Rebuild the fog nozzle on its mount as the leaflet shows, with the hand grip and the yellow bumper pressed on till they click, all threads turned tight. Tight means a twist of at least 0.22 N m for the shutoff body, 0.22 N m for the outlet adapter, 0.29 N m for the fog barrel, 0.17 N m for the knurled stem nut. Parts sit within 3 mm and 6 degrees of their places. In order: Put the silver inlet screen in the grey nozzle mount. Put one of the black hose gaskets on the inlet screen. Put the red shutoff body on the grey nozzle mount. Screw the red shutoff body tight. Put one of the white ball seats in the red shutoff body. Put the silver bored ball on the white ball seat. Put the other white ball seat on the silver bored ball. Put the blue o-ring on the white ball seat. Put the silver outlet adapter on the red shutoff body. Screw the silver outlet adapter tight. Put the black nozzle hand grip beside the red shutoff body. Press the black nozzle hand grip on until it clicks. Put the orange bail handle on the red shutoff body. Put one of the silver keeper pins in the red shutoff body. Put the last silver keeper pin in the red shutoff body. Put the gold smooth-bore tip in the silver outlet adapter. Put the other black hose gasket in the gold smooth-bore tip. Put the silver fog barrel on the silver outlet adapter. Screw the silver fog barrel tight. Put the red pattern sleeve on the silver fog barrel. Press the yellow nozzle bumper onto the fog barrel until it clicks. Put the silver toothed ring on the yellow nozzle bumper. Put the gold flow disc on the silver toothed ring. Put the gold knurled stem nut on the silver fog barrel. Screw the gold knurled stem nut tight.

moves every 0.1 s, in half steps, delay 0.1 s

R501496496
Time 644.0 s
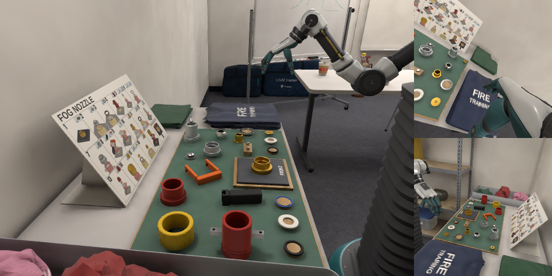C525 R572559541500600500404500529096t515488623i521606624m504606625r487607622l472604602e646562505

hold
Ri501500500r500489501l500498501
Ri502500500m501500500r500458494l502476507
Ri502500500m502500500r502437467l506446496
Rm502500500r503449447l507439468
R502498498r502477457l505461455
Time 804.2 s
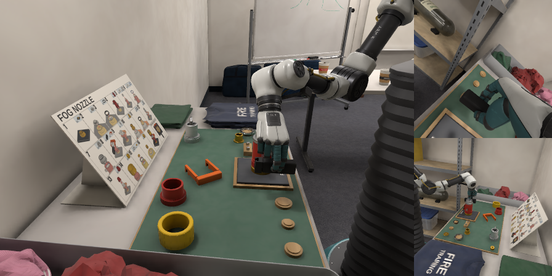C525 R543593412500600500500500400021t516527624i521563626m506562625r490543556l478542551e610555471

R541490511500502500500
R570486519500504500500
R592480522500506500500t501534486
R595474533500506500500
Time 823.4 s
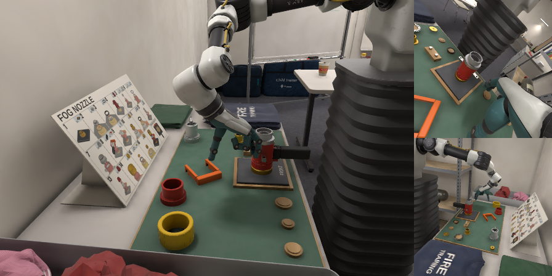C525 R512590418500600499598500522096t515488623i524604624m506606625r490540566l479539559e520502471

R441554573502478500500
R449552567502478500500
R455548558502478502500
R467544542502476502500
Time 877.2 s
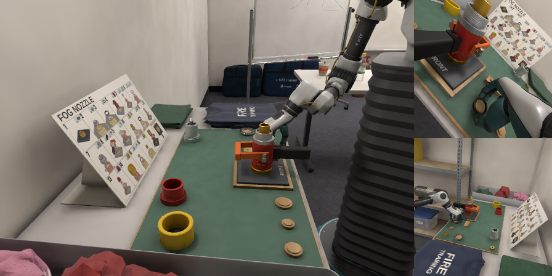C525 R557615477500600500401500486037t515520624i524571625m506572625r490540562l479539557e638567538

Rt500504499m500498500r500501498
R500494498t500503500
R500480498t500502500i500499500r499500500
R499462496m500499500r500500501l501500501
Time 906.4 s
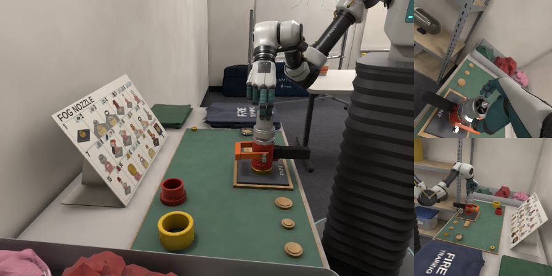C525 R540567441499600501498501400057t515511624i524582625m507582625r490540566l479540559e585552517

R502496500498384498500t500507500i500496500m500497500r500500499
R502494500498404498500t500502500i500497500m500498500r500499500l500499500
R504494499i500495500m500495500
R504496499500490500500t501513498i499492499m500492499r500500499l500500499
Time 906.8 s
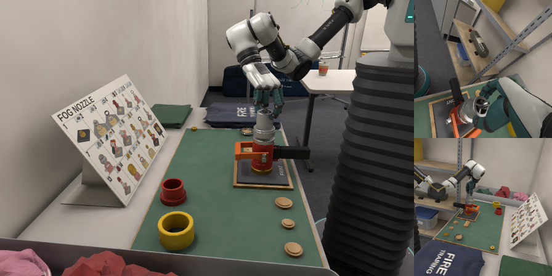C525 R540567441500600499564500423047t515515625i524577625m507578625r490540566l479539559e578545506

R503496503500508500500t502528494i499487498m499487497r500500497l500500497
R502496502500528500500t503538489i498485496m499486495l501500497
R502498500502568500500t503535489i498484496m499485494r500500497l501501497
R502496498502602500500t504536489i498482495m500482494r500500497l501501498
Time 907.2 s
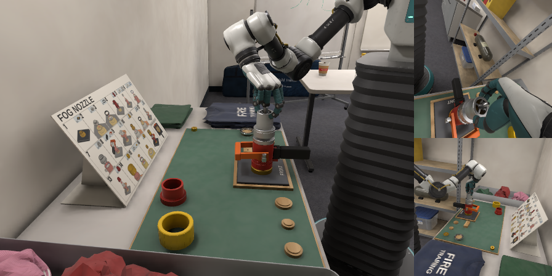C525 R540567441500600500554500416040t515518624i524573625m506574625r490540563l479539557e580547512

R502496498500616500500i498481495l500501498
R500496498500614502500r500500497l500500498
R500496500500610502500t503533490i498483496m499484495l500500498
R500498500500608500500t503529492i498485496m499486495r500501497l500501498
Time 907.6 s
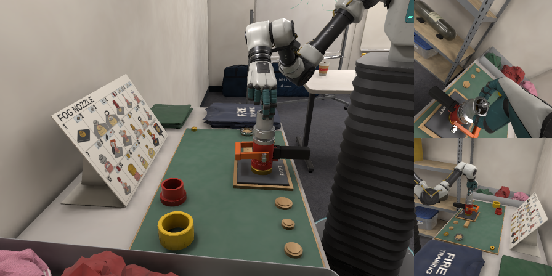C525 R540567441500600500479500402040t515518624i524573625m507573625r490540560l479540554e592557516

R500498500500608500500t502526493i499487497m499487496l500501498
R500498502502606500500t502524494m500488496r500501498
R500498502504608501500i499488498r500501499l500501499
R502498502504610501500l500501499
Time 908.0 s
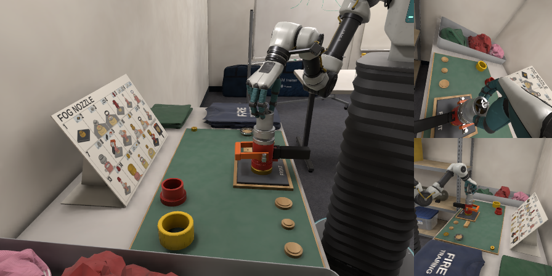C525 R540567441500600499417500444040t515518624i524573625m507574625r490541557l478541552e609562498

R502496502504612501500t502525494i498488497r500501499
R502498502502614500500
R501498504502616500500t503527494i498487497m499487496r499501499
R503496505502612500500t502522495i498489498m499489497
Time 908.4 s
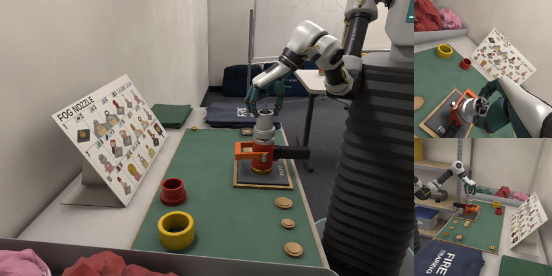C525 R540567441500600500402500520040t515518624i524572625m507573625r490542556l478542551e615557481

R503496503502572500500t501509499i499496499m500496499r500501500
R502496502502526500500t500499500i500501500m500501500r501500500
R503496503500498500500t500497500i500503500m500503500
R503496503500486500500t500496500i500505500m500505500r500499500
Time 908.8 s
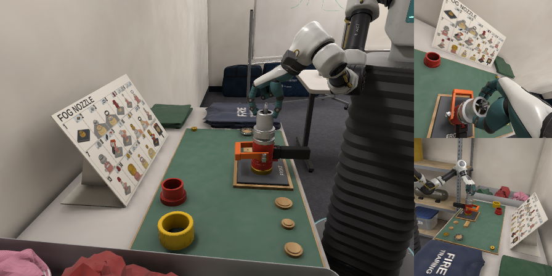C525 R540567441500600501418500558044t515515625i524573625m507574625r490542556l478542551e613554476

R502498500500452500500t499494499i500509500m500508500r500499502l500499501
R502498498500414500500i500507500r500498506l501498505
R502496498500390500500t500498500l500498504
R502494498498386500500t500501500l500499506
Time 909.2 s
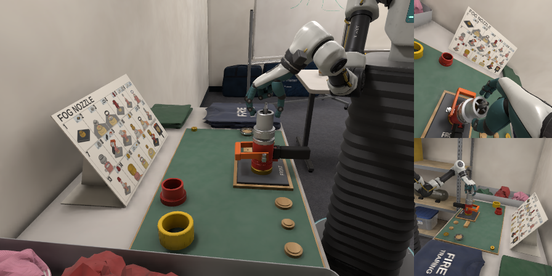C525 R540567441501600501402500519058t515509624i524582625m507582625r491540560l479540554e615559485

R502496498498386500500r499500502l500499504
R502496498498388502500r499500502l501499504
R504496499500388502500r500500502l501500502
R504496499500394500500r500500502
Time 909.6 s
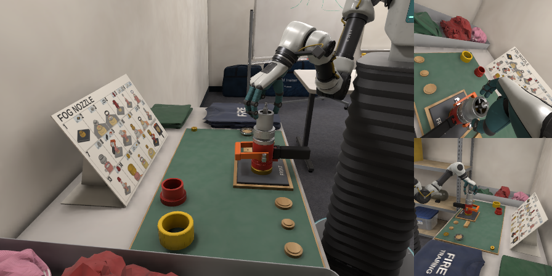C525 R540567441500600501418500443057t515510624i524582625m507583625r490540564l479539559e605562503

R505496497498394498500r500500502
R506496499498396498500
R504496499498394498500
R504496501498388498500
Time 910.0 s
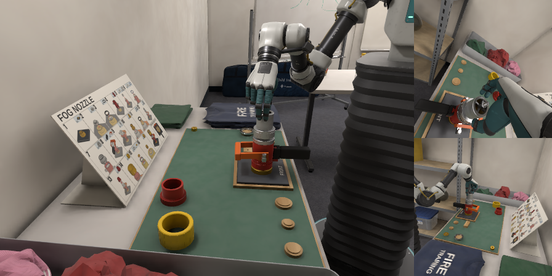C525 R540567441499600501478500402057t515510624i524582625m507583625r490540566l479539560e588555517

R502496500498384498500t500511500i500489500m499490500
R502496500498386498500t500508500i499496500m499497500
R504494499498406500500t500503500i500497500m500498500
Ri500495500m500495500
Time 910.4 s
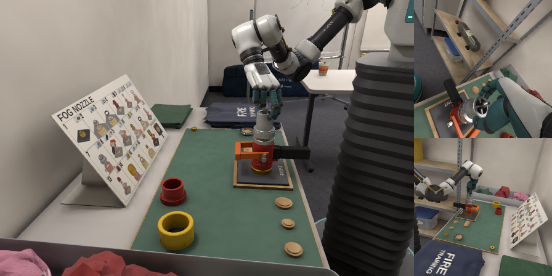C525 R540567441500600500555500416045t516517624i524576625m506577625r490540566l479539560e579545508

R504496499500490500500t499499500i500495500m500495500
R502496500502508500500t499500500i500495500m500495500
R502498502502528500500t500509499i499497499m500498499
R502498500500568500500t501523496i499491498m500492497r500501498l500500498
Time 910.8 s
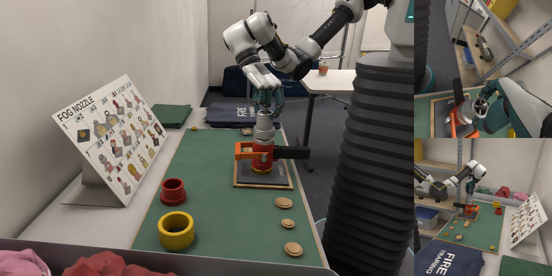C525 R541567440500600500562500421044t515514624i524573626m506573625r490540566l479539560e579546508

R500498500500602500500t503535491i498485496m499486495r500500497
R502498500500616500500t504535490i498483496m499484495r500500497l501500497
R500498500500616500500t504535489i498481495m499482494r500500497
R500498498500610500500t504534490r500500497l501500498
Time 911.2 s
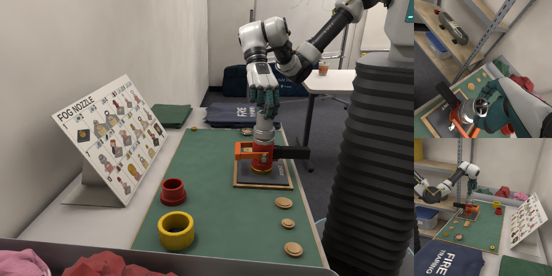C525 R540567441500600500497500400040t515518624i524573625m506574625r490540563l479539557e588554518

R500498498500608502500r500500497l500500498
R500498500502606502500m500483494r500500497l500500498
R500498502502606500500t504532491i498483496m500485495l500500498
R500498502502608500500t504529492i498484496r500501497l500501498
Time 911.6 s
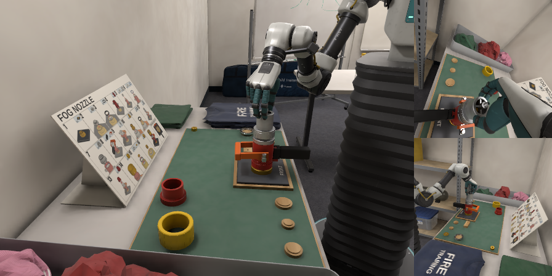C525 R540567441500600500429500429040t515518624i524572625m506573625r490540559l479540554e606562503

R502498502502610500500t503527493i497486497m500487496l500501498
R502498502502610500500t503526494l500501498
R502498502502614500500i498486497m499488497r499501499
R501498504504618501500t502525494l500501499
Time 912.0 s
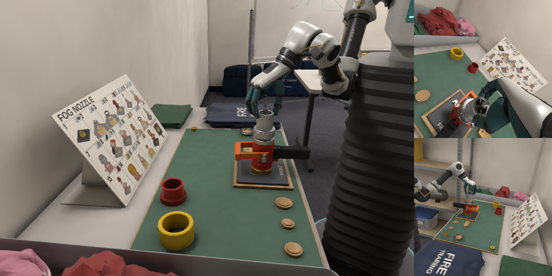C525 R540567441500600499400500499040t516517624i524573625m507573625r490541557l478541552e615559485

R503498505502612500500r500502499l500501499
R503496503502576500500
R503496503502532500500t502523495i498487497m500489497
Rt502522496i498488498m500490497
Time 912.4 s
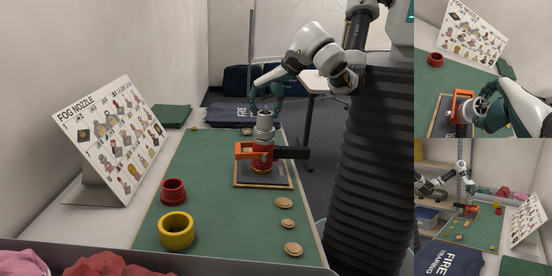C525 R540567441500600501419500559040t516517624i524572625m506573625r490542556l478542551e613553476

Rt502524495i498487497m500489497r499501500
Rt501521496i498489498m500491497
R504498501500496500500t500508499i499496499m500497499r500500499
R504498501500492500500t500499500i500501500m500501500r501499500
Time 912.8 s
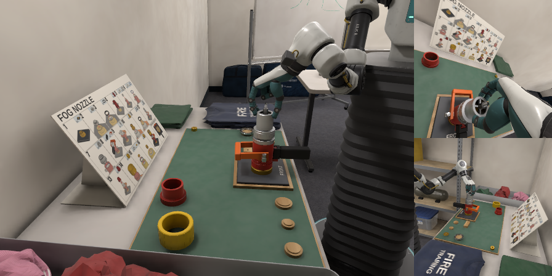C525 R540567441500600501420500560041t517516624i524572626m506573625r490543556l478542551e613553476

R504498501500490500500t500497500i500503500m500503500
R502498500498486500500t499496500i500505500m500505500
R502498500498452500500t498493500i500510500m500509500r499500503l500499501
R502498498500412500500t499496500i500507500m500507500r499499504l501498505
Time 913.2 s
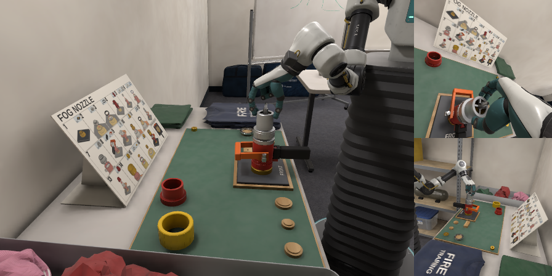C525 R540567441501600500415500552049t517513625i524577626m506577625r491542556l478542551e614555478

R502496498500390500500t499499500r500498507l500499504
R502494498500384502500l500499503
R502494498498386502500r500499504l501498503
R502496498498388502500l501498503
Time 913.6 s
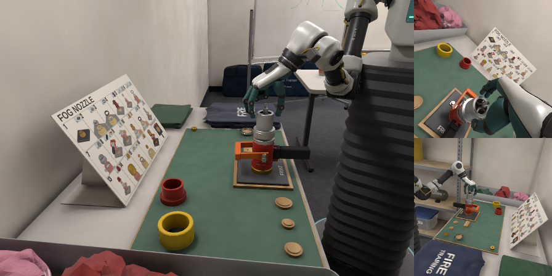C525 R540567441500600501402500479057t515510625i524583626m506583625r490540563l478540555e613562493

R502496498498390500500t500501500r500500502
R504496499500392500500r500500502l500500502
R504496499500394500500
R506496499498394498500l500501501
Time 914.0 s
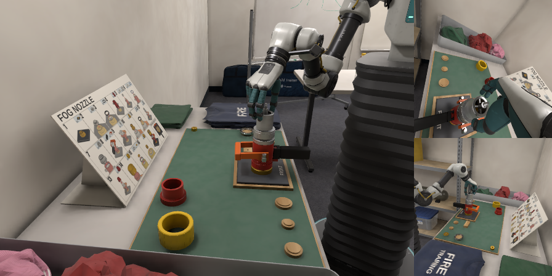C525 R540567441499600501445500417057t515511625i524583626m506583625r490540566l479538559e597560512

R504496499498392498500l500501501
R504494499498390498500
R502494498498386498500t500510500i500490500m500489500
R502496500500386498500t500507500i499497500m500497500
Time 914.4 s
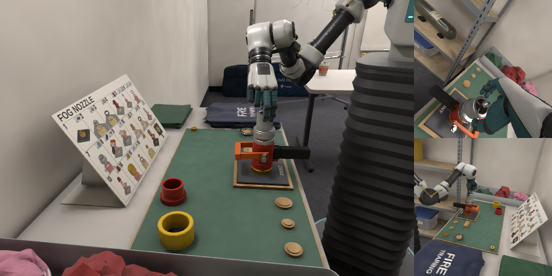C525 R541567441499600500518501402056t515511625i524582626m506582625r490540566l479539560e582550515

R504496499498404498500t500502500i500497500m500497500
R504494499t499501500i500498500m500498500
R504494501500490500500t500516497i499490498m500491498r500501498l500500498
R503496503500508500500t501530493i499484497m500485496r500500497l501500497
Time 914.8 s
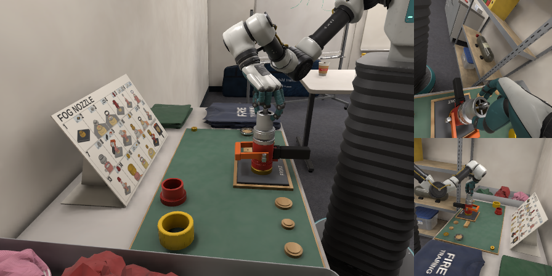C525 R541567440500600499565500424046t516515625i524576626m506576625r490540566l479539560e578545507

R504496501500530500500t503536489i498483496m499484495r500500497
R502496498502568500500r500500497l501501497
R502496498502600500500t505536489i498483496m499483495r500500497
R502496498500616502500i498482496r500500497l500500498
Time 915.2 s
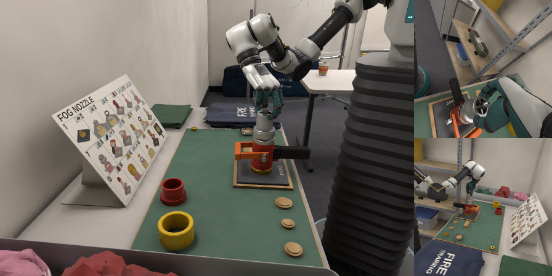C525 R540567441500600501537501407040t515518624i524573625m505573625r490540562l479540556e582550515

R500496498500614502500t504535489r500500497l500500498
R500498498500612502500t503532490i498484496m500484495l500500498
R500498498500608500500t503528493i498486497m500486496r500501497l500501498
R500498500500608500500t502525493i499488497m500488496l500501498
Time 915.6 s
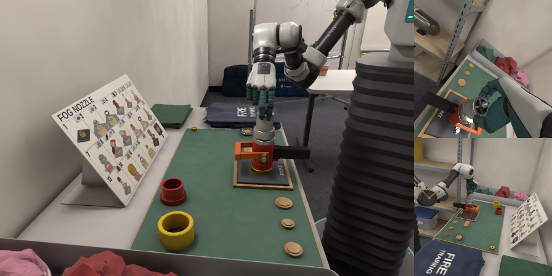C525 R540567441500600500460499408040t515518624i524573625m505573625r490540559l479540553e597560513

R500498500502606500500t502523495i499489498m501489497
R500498502504608501500t502522495i499490498m501490497r499501499l500501499
R500498502504610501500t502523495i498489498l500501499
R502498502504614501500r499501499
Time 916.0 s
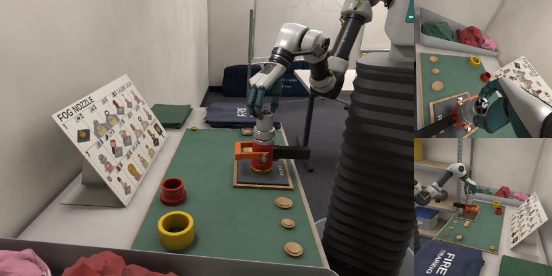C525 R540567441500600499408500460040t515518624i524573625m507573625r490541557l478541551e613562494

R502498502502616498500t502526493i498488497m499488496r500501499
R502498502502616498500t502529493i498487497m499487496
R503498503502610500500t502524495i499489498m499489497
R503496503502572502500t501509499i499496500m500496500
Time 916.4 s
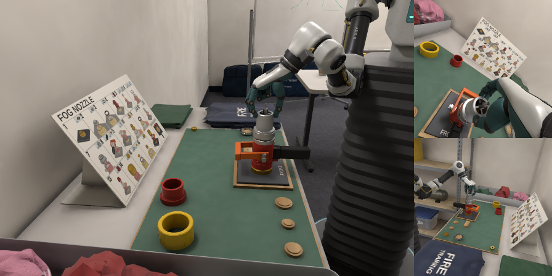C525 R540568441501600500408501539040t516518624i524572625m506573625r490542556l478542551e614555478

R503496503500526500500t500499500i500501500m501501500
R503496503500498500500t500497500i500504500m501503500
R504498501500486500500t500496500i500505500m500505500
R502498498500452500500t499494500i500509500m500509500r500499502l500499501
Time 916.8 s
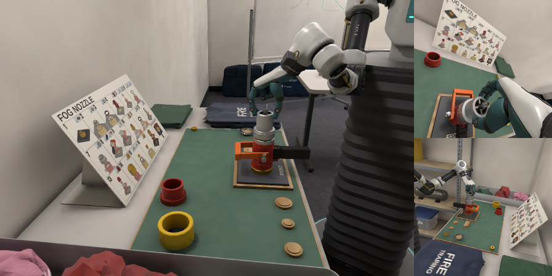C525 R540568441500600500417500556046t516514625i524575625m507575625r490542556l478542551e614554477

R502498498500414498500i500507500m500507500r500498506l501498505
R502496500500390500500t500498500i500504500m500504500r500500505l500498504
R502494500500384502500t500501500r500499503l501498504
R502494498498386502500r500500502l501498503
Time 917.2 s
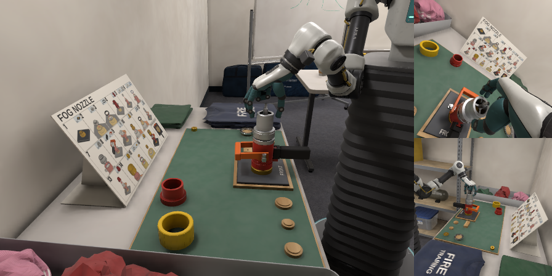C525 R540568441500600501400500499058t515510625i524582626m507582625r490541561l478540555e615561489

R503496497498388500500r500500502
R505496497500390500500r500500502l500500502
R505496497500392500500r500500502
R506496499498394500500r500500502
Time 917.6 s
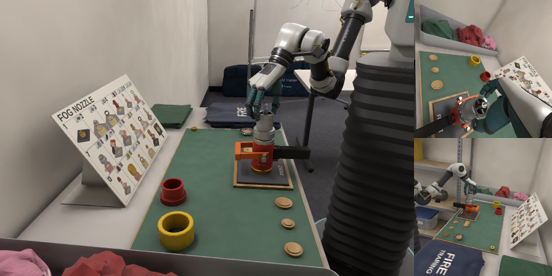C525 R540568441499600501430500428057t515511625i524583626m507582625r490541563l479538558e601561508

R504496499498394498500r500500502l500501501
R504496501500392498500
R504496499498390498500
R504496499498386498500t500510500i500489500m500489500
